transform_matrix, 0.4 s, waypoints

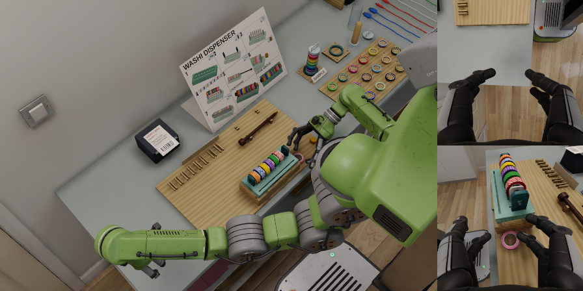R 395 -92 78, 13 81 -58, 99 -16 0, 99, tips 18 -81 144, 18 35 147, -18 20 147, -18 -45 147. L 404 533 215, 9 -24 -97, -100 -1 -9, 49, tips 18 33 146, 18 -33 147, -18 -66 146, -18 46 147. Base. Camera -85 640 1462, 42 -33 -84, -68 -74 -5
right matrix: 0.095 0.987 0.127 0.395 0.568 -0.159 0.807 -0.092 0.817 -0.005 -0.576 0.078; gripper: 0.099; thumb: 0.018 -0.081 0.144; index: 0.018 0.035 0.147; middle: -0.018 0.020 0.147; ring: -0.018 -0.045 0.147
left matrix: -0.014 -0.996 0.088 0.404 -0.970 -0.008 -0.244 0.533 0.243 -0.089 -0.966 0.215; gripper: 0.049; thumb: 0.018 0.033 0.146; index: 0.018 -0.033 0.147; middle: -0.018 -0.066 0.146; ring: -0.018 0.046 0.147
base: 0.000 0.000 0.000

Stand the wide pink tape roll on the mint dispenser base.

right matrix: 0.096 0.987 0.126 0.394 0.569 -0.158 0.807 -0.092 0.817 -0.006 -0.577 0.077; gripper: 0.103; thumb: 0.018 -0.075 0.146; index: 0.018 0.046 0.147; middle: -0.018 0.028 0.147; ring: -0.018 -0.036 0.147
left matrix: -0.014 -0.996 0.088 0.405 -0.970 -0.008 -0.243 0.533 0.243 -0.089 -0.966 0.215; index: 0.018 -0.033 0.146; ring: -0.018 0.046 0.146
base: 0.000 0.000 0.001
